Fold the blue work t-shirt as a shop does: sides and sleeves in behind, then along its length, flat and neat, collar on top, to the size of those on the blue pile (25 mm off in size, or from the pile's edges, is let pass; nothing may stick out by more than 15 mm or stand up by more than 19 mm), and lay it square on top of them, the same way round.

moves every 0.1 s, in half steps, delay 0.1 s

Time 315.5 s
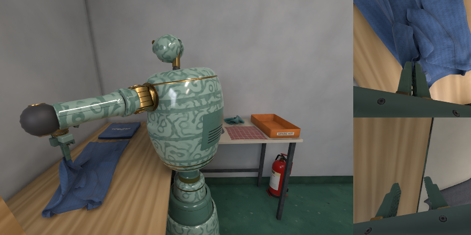C518 R484601599489598514595506532043e561539579 L364601421501600500587500451004e402533359

L423460484499488503500
L420478484499488503500
L419490484500488500500e469502533
L426498485500488500500
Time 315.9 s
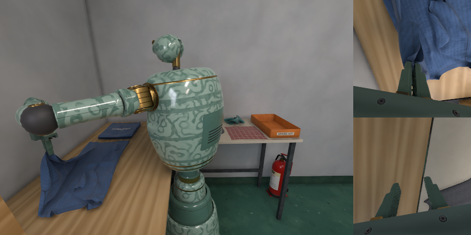C518 R484601599489598514595506532043e561539579 L347593418500600501591500458004e397534364

L436498487499490503500
L454502489498492501500
L468500494499494503500
L483500497
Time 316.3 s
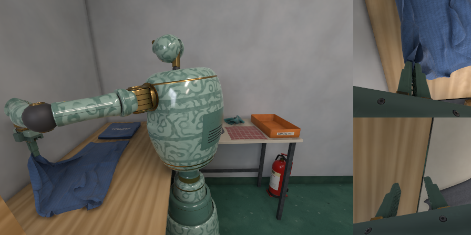C518 R484601599489598514595506532043e561539579 L334593416501600500594499465004e392535371

hold
hold
hold
hold
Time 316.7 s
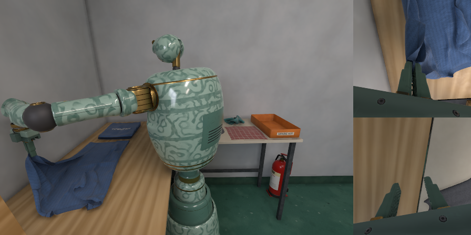C518 R484601599489598514595506532043e561539579 L332593416500600500594500466004e391535372

hold
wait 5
L512502501
L523504502500502500500
L538508504500506500500
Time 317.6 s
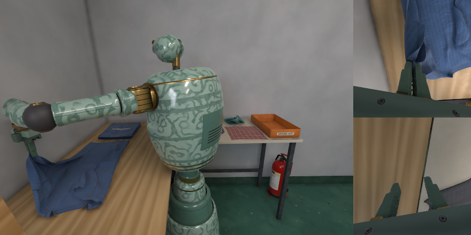C518 R484601599489598514595506532043e561539579 L333593416500600500594500466004e392535372

L550514507500508500500
L565522510500510500500
L574528510499510498500
L576534509499510498500
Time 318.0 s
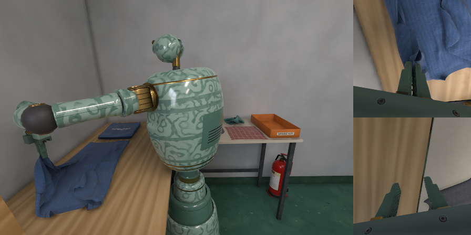C518 R484601599489598513595506532043e561539579 L344597417499600500592501460004e396535366

L574540510500508500500
L572546509502508499500
L569552508502508499500
L567556509500508500500
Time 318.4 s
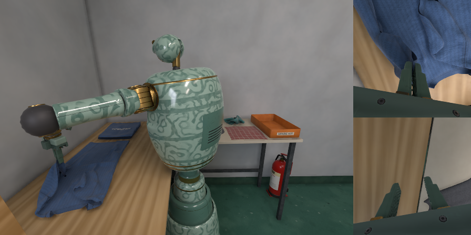C518 R484601599489598513595506532043e561539579 L360606419500600500589500455004e400534360

L565556510500506500500
L565556510500506500500
L566554507499506498500
L567554509500508500500
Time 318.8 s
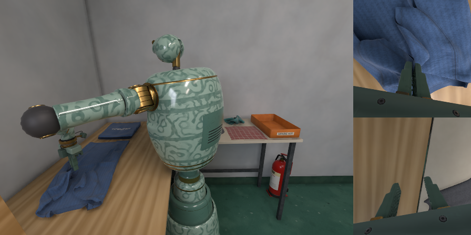C518 R484601599489598514595506532043e561539579 L374618421500600500587500450004e402535359

L565552510502506499500
L557546507502504499500
L547538506500504500500
L534528506500504500500
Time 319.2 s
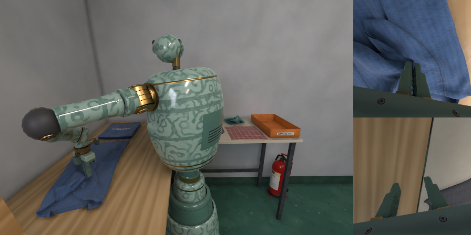C518 R484601599489598514595506532043e561539579 L386628423500600500585500447004e401537360

L523520502
L512508501
L504502500
hold
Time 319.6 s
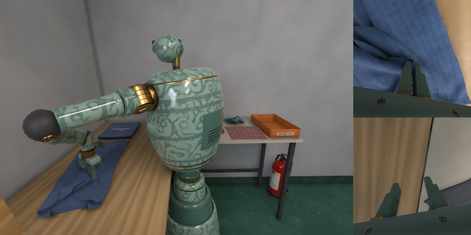C518 R484601599489598514595506532043e561539579 L391632423500600500584500446004e400538361

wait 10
L503500501
L510504502
L520506504
L522508505
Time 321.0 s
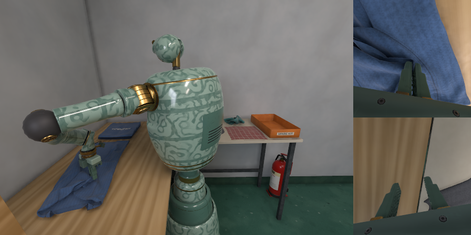C518 R484601599489598514595506532043e561539579 L391632423500600500584500446004e400539361

L522508505
L515506504
hold
hold
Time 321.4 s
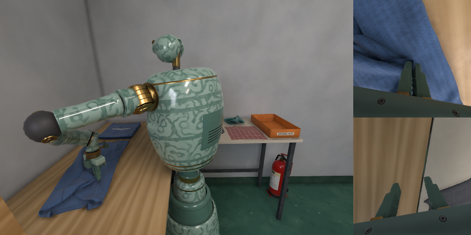C518 R484601599489598514595506532043e561539579 L395634424500600500584500446004e399540362

hold
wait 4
L502500499500500500508
L504504498
L508508494500500500516
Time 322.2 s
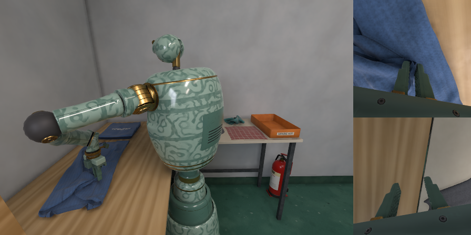C518 R484601599489598514595506532043e561539579 L396634424500600500584500446012e399540362

L512506492
L515502490500500500504
L525500483
L534496479
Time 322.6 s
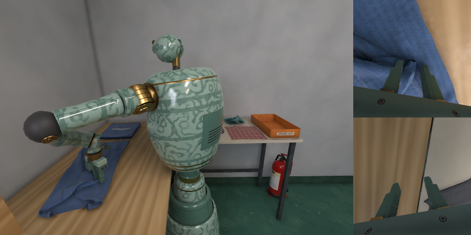C518 R484601599489598514595506532043e561539579 L398635423500600500584500446032e400540361

L534480479
L524460486
L504442498500490500500
L487430511500480500503
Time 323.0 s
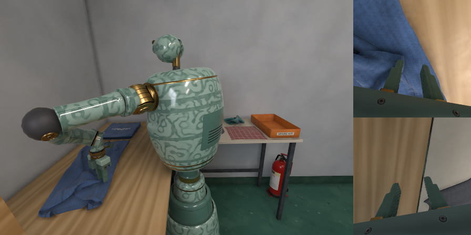C518 R484601599489598514595506532043e561539579 L404630419500600500585500447032e403536357

L480424514500474500500
L480426514500474500500
L487452509500484500500
L496482504
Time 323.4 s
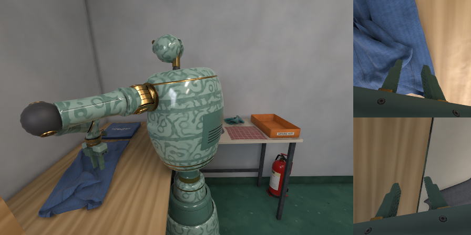C518 R484601599489598514595506532043e561539579 L400614422500600500593500462035e407531354

hold
hold
hold
hold
L479524486500500500491
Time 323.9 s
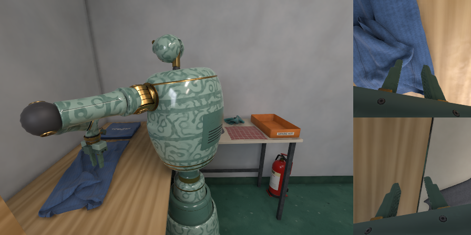C518 R484601599489598514595506532043e561539579 L400614422500600500593500463035e407531354

L462548472500500500485
L455560468
L463560474
L477570485
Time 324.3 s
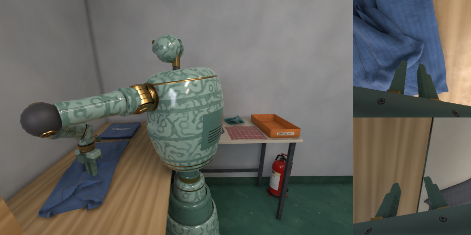C518 R484601599489598514595506532043e561539579 L392624417500600500593500463020e406532354

L492576493
L499554498
L500516500
L502466499
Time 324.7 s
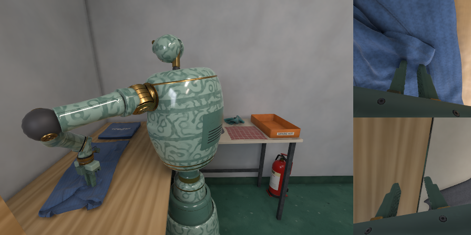C518 R484601599489598514595506532043e561539579 L391636416501600500593500463020e402537358

L496432497
L472440476e531474472
L446468453e528484475
L429492442e521492483
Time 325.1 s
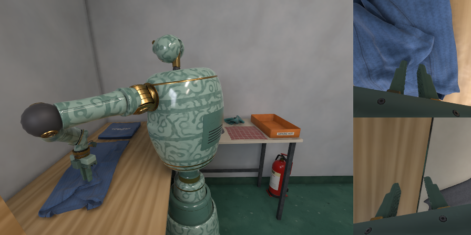C518 R484601599489598513595506532043e561539579 L387626413500600500593500463020e406532355

L431508445
L457542463
L485566487
L499552498
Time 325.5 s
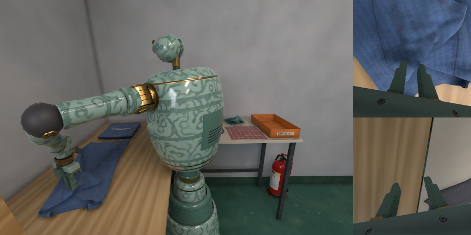C518 R484601599489598514595506532043e561539579 L375631404500600500593500463020e408532353

L500516500
L502468499
L504434507
L510440538
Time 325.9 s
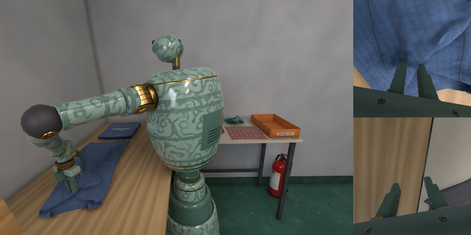C518 R484601599489598514595506532043e561539579 L375632404500600500593500463020e406533355

L517468570
L518494587
L517510585
L511542555
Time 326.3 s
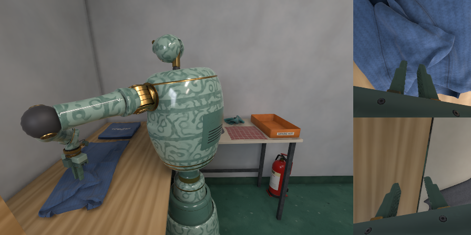C518 R484601599489598514595506532043e561539579 L378626418500600500593500463020e404534357

L503566521
L500554500
L501518497
L502468499
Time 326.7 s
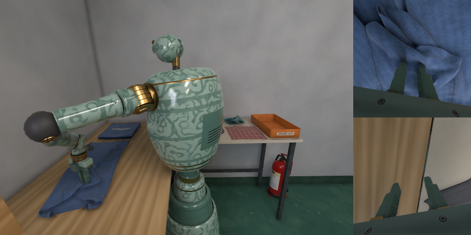C518 R484601599489598514595506532043e561539579 L379636422500600500593500463020e398540364

L501430502500498500504
L501414506500492500500
L502416513500488500504
L503418514502484499500
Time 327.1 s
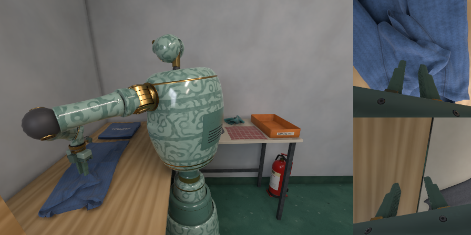C518 R484601599489598514595506532043e561539579 L379623423500600500594500466028e400537361

L503418516501484497504
L501418515499484498500
L501424515500484500500
L502450508
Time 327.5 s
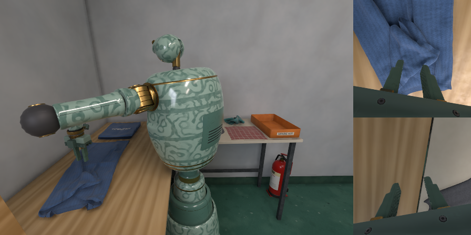C518 R484601599489598514595506532043e561539579 L379606427500600500597500477032e402534359

L502480504
hold
hold
hold
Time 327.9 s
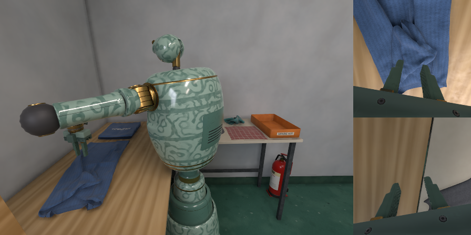C518 R484601599489598514595506532043e561539579 L380601427500600500598500479032e402533358

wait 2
L499500503 B500500501
L501500506 B500500503
L500500509 B500501504
L499500512500502500500 B500501505
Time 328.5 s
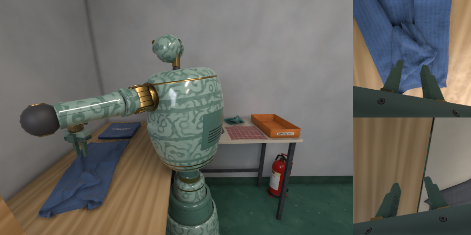C518 R483601599489598513594506532043e560539579 L380601428500600500598500480032e402533359

L498500514500504500500 B499501506
L499498516500504500500 B499501508
L501498520500504500500 B499502509
L499500521500504500500 B500502511
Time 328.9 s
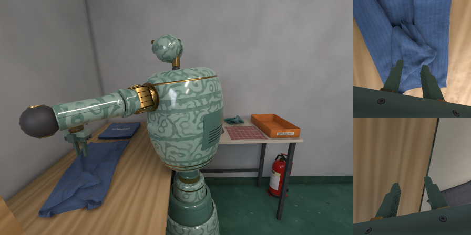C518 R480601598489598513594506534043e558539580 L380601428500600500598500479032e401534358

L498500523500504500500 B500502512
L498500528500504500500 B500502513
L500498531500506500500 B499503514
L498498532500506500500e476500528 B499503515
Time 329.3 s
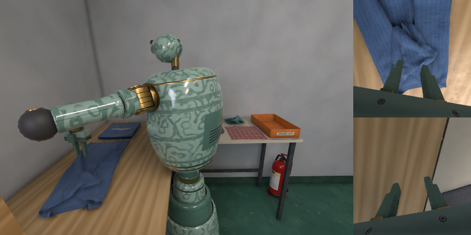C518 R474601596488598513593506537043e553539580 L380602428500600500598500480032e400536358

L498500532500506500500e477502529 B499503516
L496500538500508500500 B499503517
L499500538500508500500 B499503518
L498498541501508502500 B499503519
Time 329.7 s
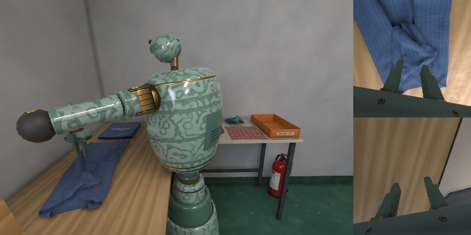C518 R467601593488598512591506542043e546539581 L379602428501600500598499479032e399537358

L499498543500508500500 B499504520
L498500546500508500500 B499504521
L496500546500508500500 B498504522
L496500546502508499500 B498504523
